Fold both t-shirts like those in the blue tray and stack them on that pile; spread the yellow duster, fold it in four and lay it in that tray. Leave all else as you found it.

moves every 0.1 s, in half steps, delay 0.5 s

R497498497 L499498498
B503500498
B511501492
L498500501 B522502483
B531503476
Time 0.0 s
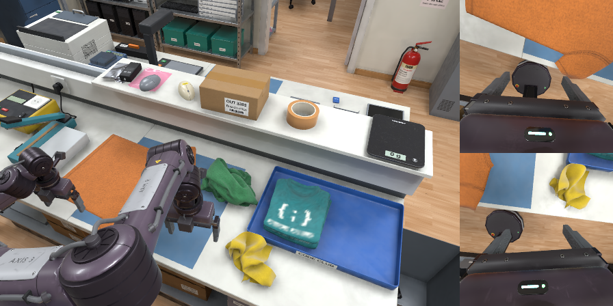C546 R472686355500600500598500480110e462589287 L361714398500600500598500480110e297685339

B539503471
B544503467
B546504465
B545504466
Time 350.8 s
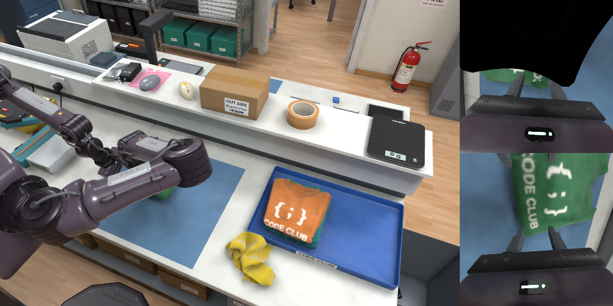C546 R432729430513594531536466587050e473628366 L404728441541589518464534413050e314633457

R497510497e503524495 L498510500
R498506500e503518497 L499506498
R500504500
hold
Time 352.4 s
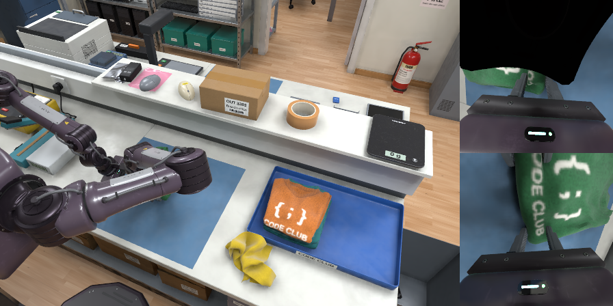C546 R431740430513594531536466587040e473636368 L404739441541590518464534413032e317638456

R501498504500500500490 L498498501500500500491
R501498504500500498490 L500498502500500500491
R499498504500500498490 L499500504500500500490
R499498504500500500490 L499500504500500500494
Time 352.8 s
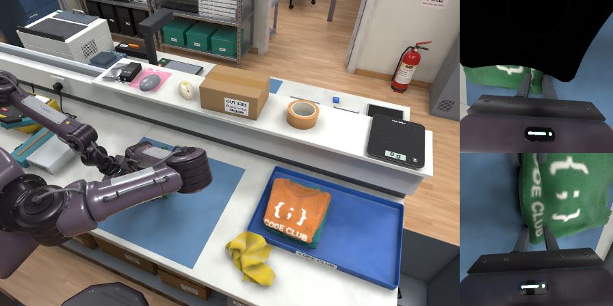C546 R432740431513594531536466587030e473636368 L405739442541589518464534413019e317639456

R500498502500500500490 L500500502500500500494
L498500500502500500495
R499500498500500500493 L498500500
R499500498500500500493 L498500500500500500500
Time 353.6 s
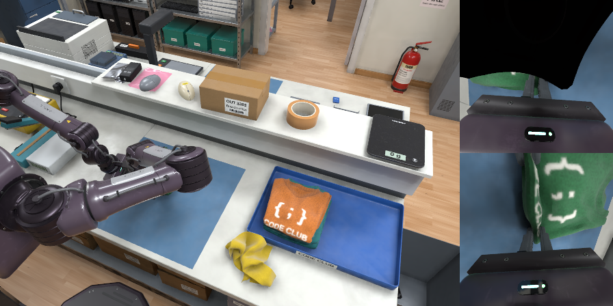C546 R433740432513594531536466587014e472636368 L405739444541589518464534413008e317638456

hold
hold
hold
hold
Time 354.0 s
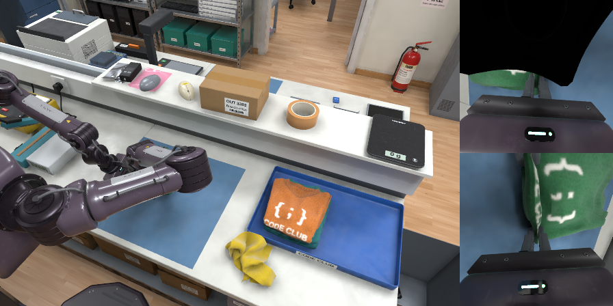C546 R433740433513594532536466587009e473636368 L405739444541589518464534413008e317638456

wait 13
R500488500500500498500 L498488501502500499500
R501472502502500499500 L499472504
R501460504505500497500 L500460506504500499500
R502450509507500498500 L502450509507500498500e496468499
R503444511507500496500 L503446511507500496500
R505444514507500496500 L505444514509500496500
R505444520510500494500e500474494 L508442518509500496500
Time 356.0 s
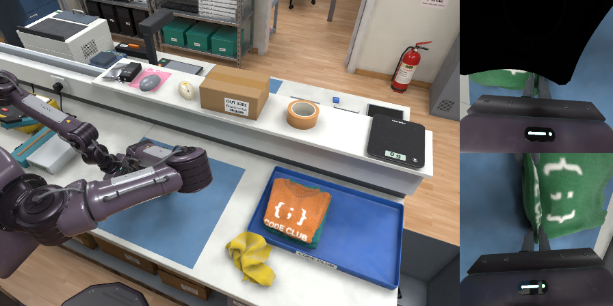C546 R433740432513594532536465586009e473636368 L405739444541589518464534413008e316638456

R510440527512500495500e500474494 L511442523512500495500
R511438530514500495500e500478494 L511440530514498493500
R512438532514500493500e500480494 L510438532514498493500
R512440532514500493500e500484494 L512440532514500495500
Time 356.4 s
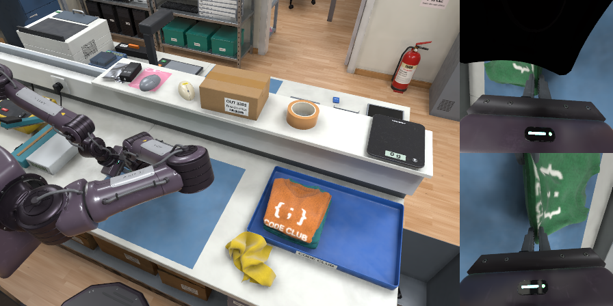C546 R434729435515592536536461585009e474632365 L406728446543587522464539415007e315632457

R511444530514500493500e500486494 L512444532514502495500
R511446530514500493500e499486496 L511446530514502493500
R511446530514502493500e499486498 L511444530514500493500
R510446527514502493500e496484501 L511448528514500493500
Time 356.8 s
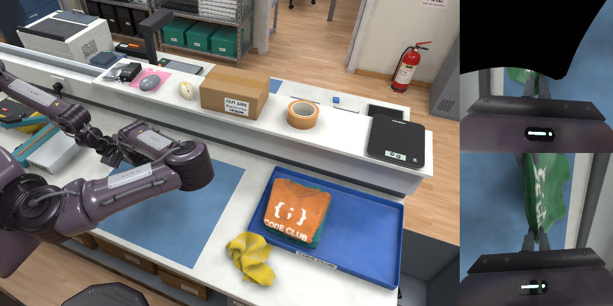C546 R436716440518588544534453581009e474626363 L409715451546584530466548419007e314625456

R508452525514502493500 L510452527514502493500
R507460520512502495500 L507460522512502495500
R504470516509502496500 L504470516509502496500
R502482509 L502484509
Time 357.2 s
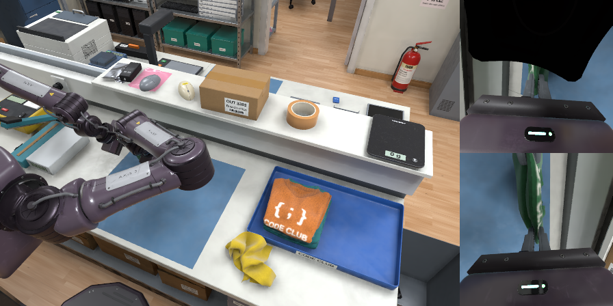C546 R439705446521583551532444577008e474623361 L411705458549579537468556424007e312619455

hold
hold
hold
hold
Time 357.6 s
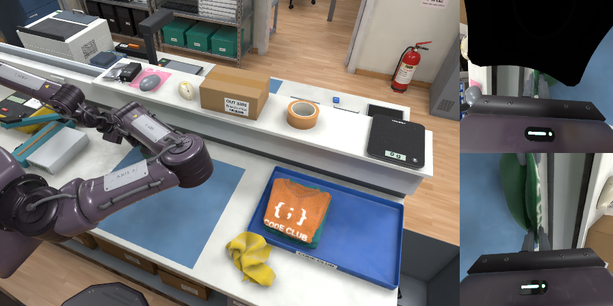C546 R442694453526576560530435570008e474620360 L414693464553572545470565431007e310615454

hold
R496500499
hold
hold
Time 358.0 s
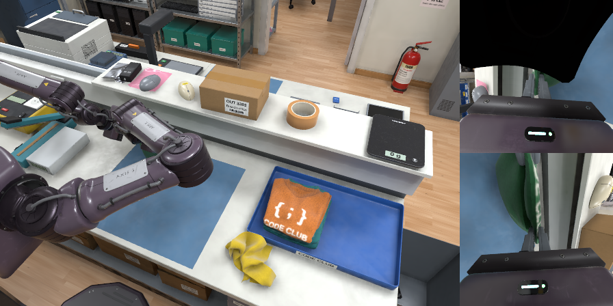C546 R442692454527574561530433568008e474619360 L415691466554571546470567432007e310615454

hold
hold
hold
hold
R496496499 L497496497e504494499
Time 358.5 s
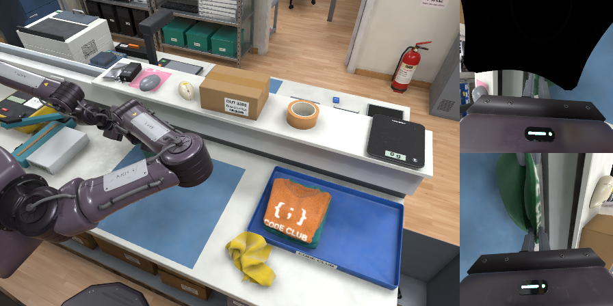C546 R442692454527574561530433568008e473619360 L415691466554571546470567432007e310615454

R498486500e499488504 L497488497e504486499
R499474498e500478502 L496474499e502476500
R497464497e500466502 L496462499e502468500
R497454497e499458504 L497452497e500460500
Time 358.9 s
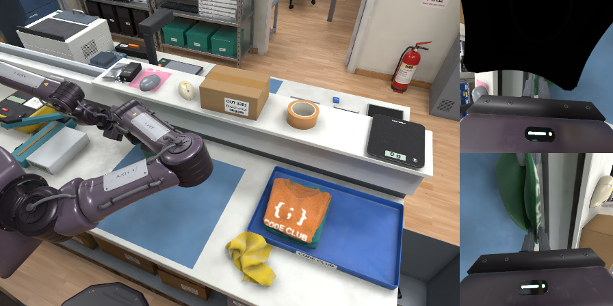C546 R442692454527574561530433568008e473619360 L415691466554571546470567432007e310615454

R496444499e500454502 L497446497e500456500
R496446499e500456502 L498446500e500454500
R496452499e499456504 L498452500e502458500
R498454500e499458504 L496456499e502460500
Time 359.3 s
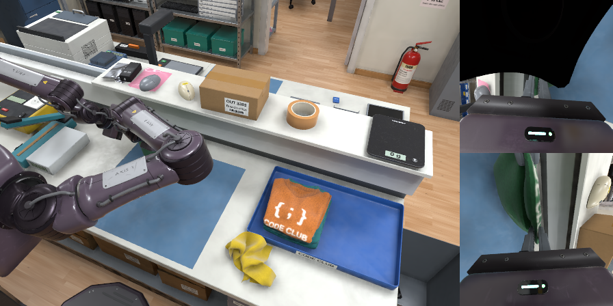C546 R442689454527574561530433568008e474617360 L415688466554571546470567432007e310611454

R498456500e499460504 L496458499e502460500
R497454497e500458502 L496454499e502460500
R497456497e500458502 L497454497e502460500
R497458497e499460504 L497458497e502462500
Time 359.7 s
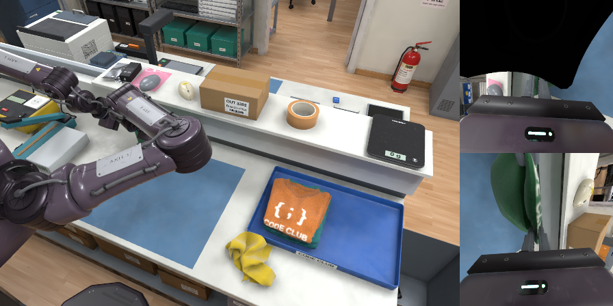C546 R442678454527574561530433568008e473607360 L415677466554571546470567432007e310601454

R496458499e499462504 L496460499e502464500
R498458500e499462504 L498460500e502464500
R498458500e499462504 L498458500e502464500
R496462499e499462504 L497460497e502464500
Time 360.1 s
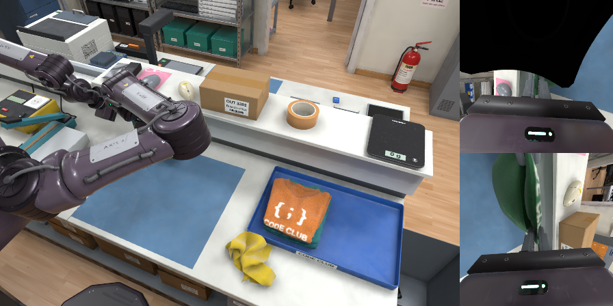C546 R442670454527575561530433568008e473597360 L415669466554571546470567432007e310591454

R496466499e499464504 L497466497e502466500
R497474497e501470504 L496474499e503472503
R497486497
hold
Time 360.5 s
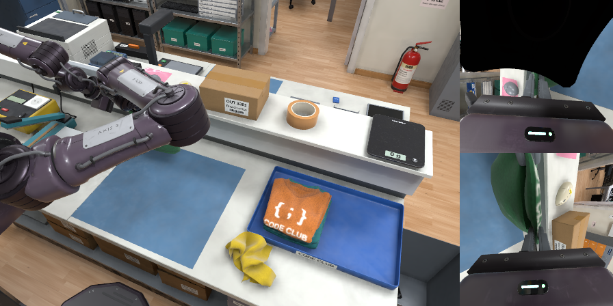C546 R442660454527574561530433568008e473588360 L415659466554571546470567432007e310583454

hold
hold
hold
hold
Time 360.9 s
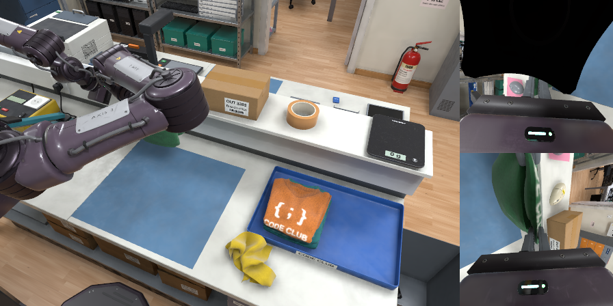C546 R442653454527574561530433568008e473580360 L415652466554571546470567432007e310575454

R496496499 L497496497
hold
hold
hold
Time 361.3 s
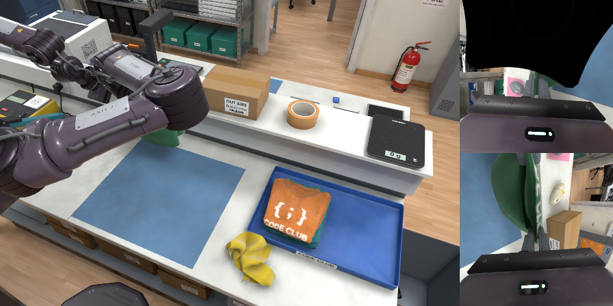C546 R442653454527574561530433568008e474580360 L415652466554571546470567432007e310575454

hold
hold
hold
hold
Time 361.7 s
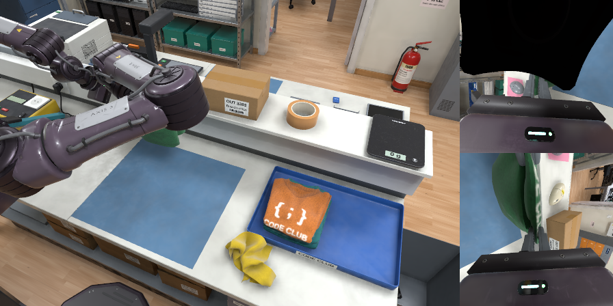C546 R442653454527574561530433568008e473580360 L415652466554571546470567432007e310574454

hold
hold
hold
hold
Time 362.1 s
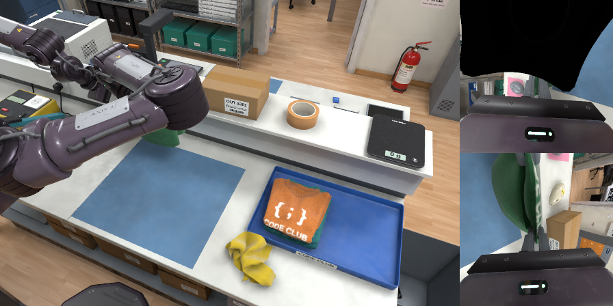C546 R442653454527574561530433568008e473580360 L415652466554571546470567432007e310574454

hold
B499498500
B497492500
B495483500
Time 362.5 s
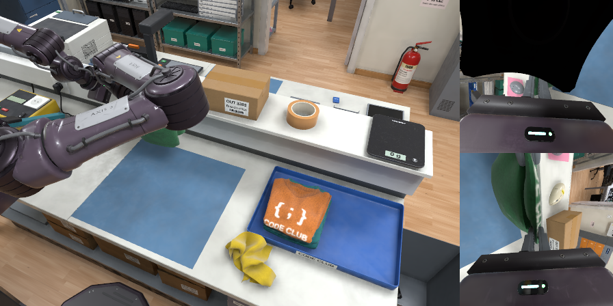C546 R442653454527574561530433568008e473580360 L415652466554571546470567432007e310574454

B492474500
B488466500
B486458500
B484452499
B483448499
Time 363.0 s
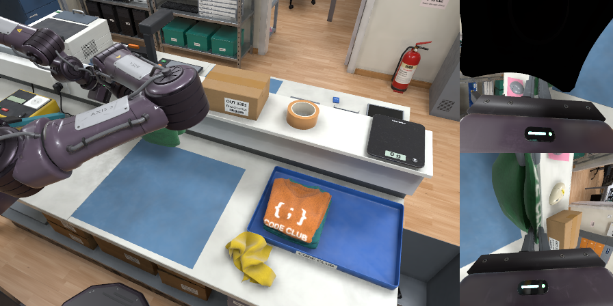C546 R443653454527575561530433568008e475580359 L415652465554571546470567432007e311574453

B482446500
B482445500
B482446500
B482448500
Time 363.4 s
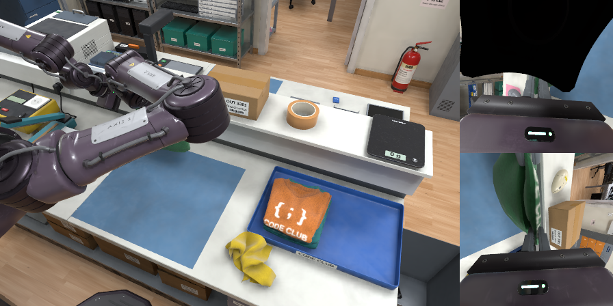C546 R454653444527575561530433568008e486580349 L427652455554571546470567432007e323574443

B484451500
B486456499
B488463499
B490471500
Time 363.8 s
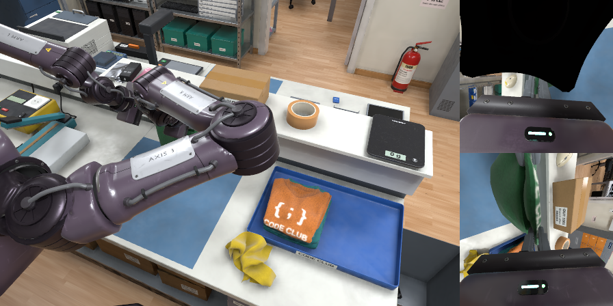C546 R473653426527574561530433568008e504580332 L446652438554571546470567432007e341574426

B493480500
B496489500
B499495500
B500493500
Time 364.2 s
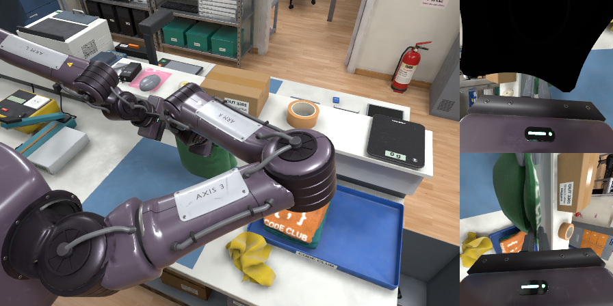C546 R491653411527574561530433568008e521580317 L463651422554571546470567432007e358574411

B500484500
B500474500
B500465500
B500458499
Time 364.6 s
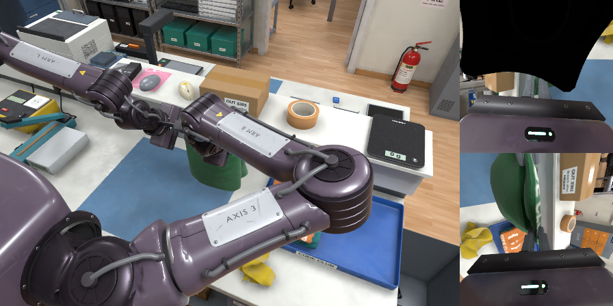C546 R498653404527574561530433568008e528580311 L471652416554571546470567432007e365575405

B499452499
B499449499
B500447500
B500446500
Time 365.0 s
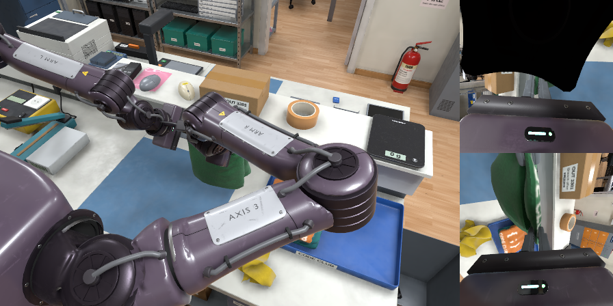C546 R500652404528575561530433568008e534580308 L473652415554571545470567432007e371574402

B500446500
B500448499
B500452499
B500458499
